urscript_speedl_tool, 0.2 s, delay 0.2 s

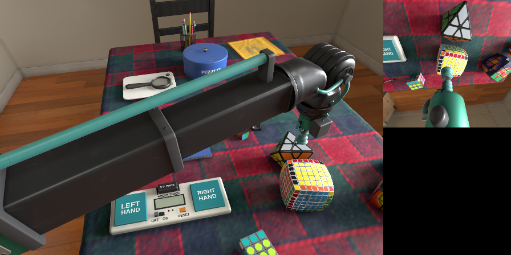R 240 410 385, 8 100 4, 92 -9 38, 40. Camera 1336, -2 68 73, 100 3 0

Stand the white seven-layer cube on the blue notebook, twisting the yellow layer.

speedl(in_tool([-0.044, 0.011, 0.110, 0.05, -0.01, 0.00]), a=5)
rq_move(0)
